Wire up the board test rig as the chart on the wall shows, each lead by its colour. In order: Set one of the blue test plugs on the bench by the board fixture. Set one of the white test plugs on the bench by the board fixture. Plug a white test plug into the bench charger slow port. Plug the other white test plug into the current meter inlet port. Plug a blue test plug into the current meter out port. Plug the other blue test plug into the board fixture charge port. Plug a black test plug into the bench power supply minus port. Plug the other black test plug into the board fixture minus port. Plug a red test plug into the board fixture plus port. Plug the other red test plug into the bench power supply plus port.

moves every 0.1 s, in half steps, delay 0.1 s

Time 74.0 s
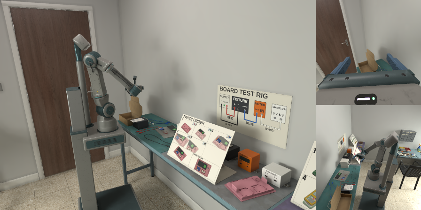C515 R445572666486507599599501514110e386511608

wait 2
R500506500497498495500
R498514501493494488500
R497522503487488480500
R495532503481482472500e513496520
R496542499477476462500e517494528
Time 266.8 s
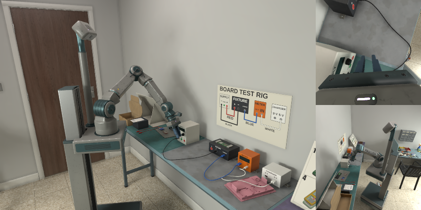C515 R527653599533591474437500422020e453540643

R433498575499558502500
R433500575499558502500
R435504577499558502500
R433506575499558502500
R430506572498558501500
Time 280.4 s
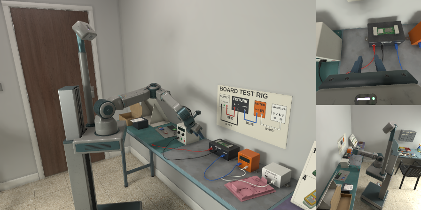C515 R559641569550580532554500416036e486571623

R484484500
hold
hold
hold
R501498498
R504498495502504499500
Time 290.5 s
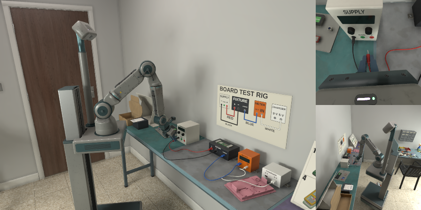C515 R521662601544583534560501420010e480527578

R523528508
R521526512500502500500
R521512512
R512502510
hold
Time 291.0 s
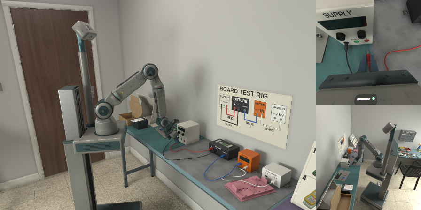C515 R527667603547583529552500415010e483532583

R500500500
hold
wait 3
R510502507
R521504514e502508521
R526504518e503508528
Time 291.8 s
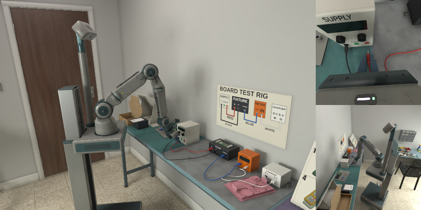C515 R529668604547583529552500415010e483533584

R525502515e502506523
R521500512
R518500511
R518498511
R521498514
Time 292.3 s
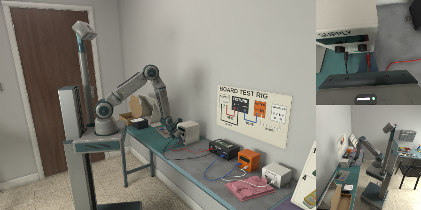C515 R534668607547583529553500415010e484534588

R523500515
R523500515
R523500513
hold
hold
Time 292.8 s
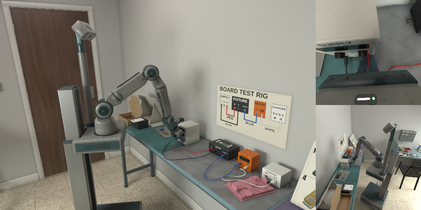C515 R537668609546584528552500415010e484535588

R506500502
R499500498
R497500497
hold
hold
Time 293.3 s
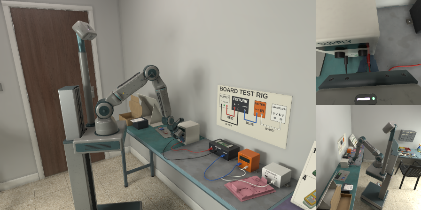C515 R537668609547583529552500415010e484535589

R496498499500500500510
hold
hold
hold
hold
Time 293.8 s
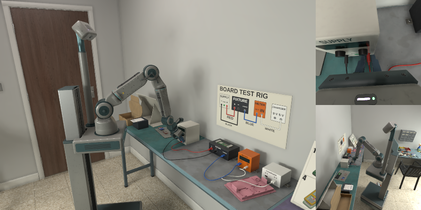C515 R536668608547583529552500415020e484535589

hold
R490484493
R479466486500498500524
R465450484500490500500
R455446489499480502500
R447448497497466503500
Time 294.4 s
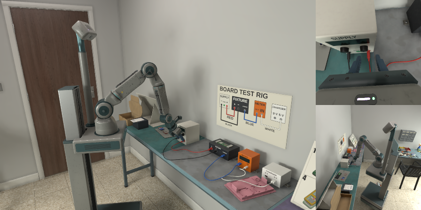C515 R532662606547583530555500416044e480529586

R443452505495454505500
R441454510495450505500
R444454515496450505500
R447458525497450503500e468476435
R451460532498450501500e470476487
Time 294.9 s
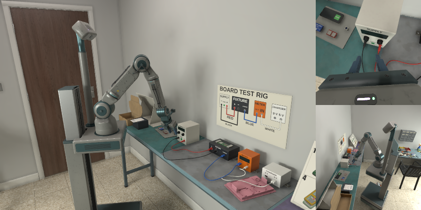C515 R518649608530586542581500442044e470518569

R448464545499448502500e470474531
R445464555499448502500
R444464559500448500500
R445464561500446500500
R447464564500446500500
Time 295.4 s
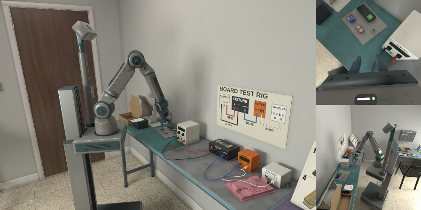C515 R505639620509586549599500483044e462511573

R448462566500448500500
R450460567500454500500
R453458570501460498500
R457454577501466496500
R458452582501472496500
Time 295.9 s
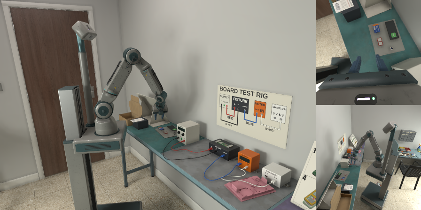C515 R492630637488587548597499526044e455507584

R463448587502478494500
R466446590502484492500
R470444593505488491500
R470444593504490493500
R469442595502490492500
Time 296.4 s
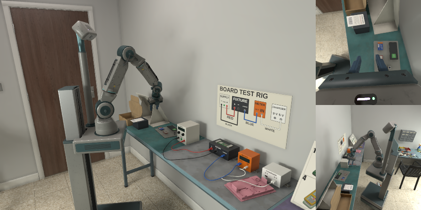C515 R483616659484587547590493544044e445503591

R469442595502490492500
R468446597505490491500
R470450598505492489500
R470456600506494487500
R469462601508494488500
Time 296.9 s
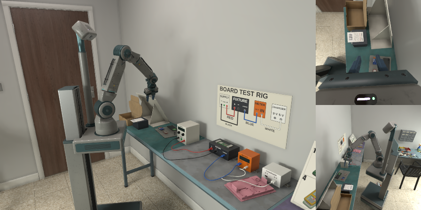C515 R476602684487587548585485551044e439502599

R471470604510496486500
R472478606511500484500
R471484608511502482500
R471488610512502480500
R473490611514502481500
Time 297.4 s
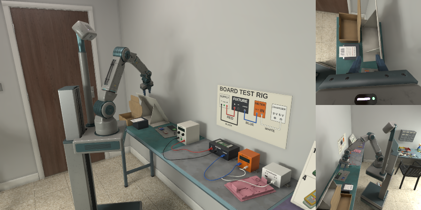C515 R468595712498584554580470551044e436505610

R473490611514502481500
R476498599511502482500
R480508584510502486500
R492524566507502491500
R500538552
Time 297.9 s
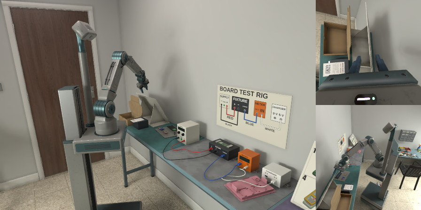C515 R462594738511578562575453547044e429512627

R502544538
R503538526
R502522515
hold
hold
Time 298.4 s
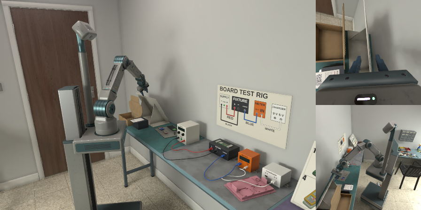C515 R462603748512577562575451546044e430520636

hold
hold
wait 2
R507512504
R514526508
R518534509
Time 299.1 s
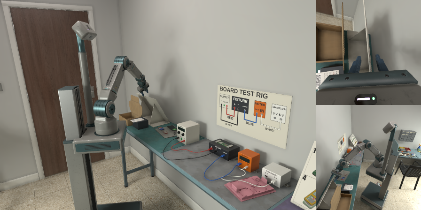C515 R463604749512577562574451546044e430520637

R516532509
R516532509
R516532509
R514530508
R510522507
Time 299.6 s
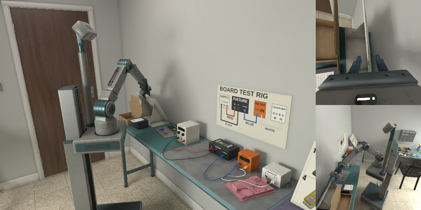C515 R467612751512577562574451546044e435526641

R507512504
R504504501
hold
R501500498501502498460
R501500498501502498460
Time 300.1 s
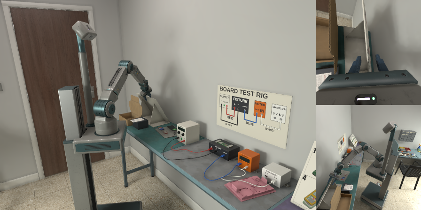C515 R469615752512577562574451546043e436528642

R498500499500500500471
hold
hold
R498498499
hold
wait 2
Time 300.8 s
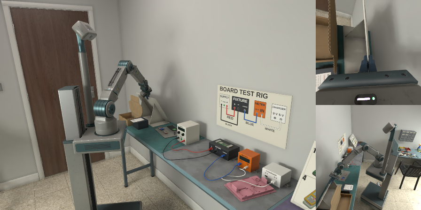C515 R469616752513577562574450546003e435528642

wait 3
R499476496
R503456488
R516436473
R530434454
R541432435
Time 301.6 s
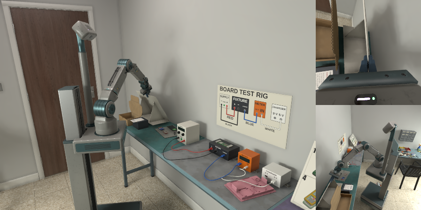C515 R469609749512578562575452546003e435524639

R549436420
R553440415502500499500
R554442413
R554444413
R554446411
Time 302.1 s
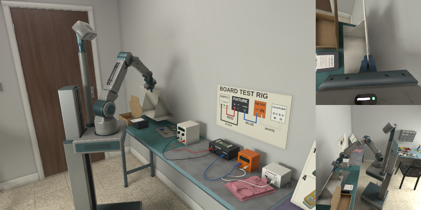C515 R481593730512577562575451546003e439512621

R554450411e515470425
R556454412e510474428
R557454410
R555454409
R555454409
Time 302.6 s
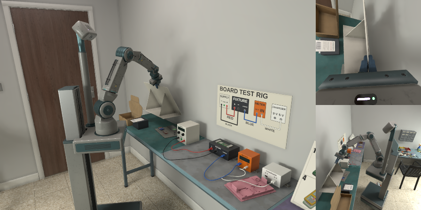C515 R494582709512577562575452546003e442504602

R555456408
R551458406501498498500
R542460404501494496500
R526464401502490499500
R512472399502484499500
